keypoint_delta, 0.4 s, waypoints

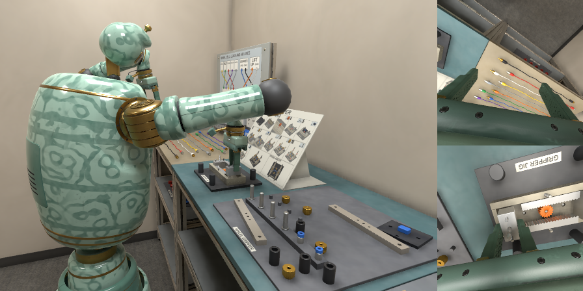R 59 316 969, 0 100 0, -35 0 94, 27. L -304 115 1269, 16 98 13, -65 0 76, 110. Base. Camera 388, 0 24 97, 100 0 0

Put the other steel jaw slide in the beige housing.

R500508500490499526509499476 L500500500
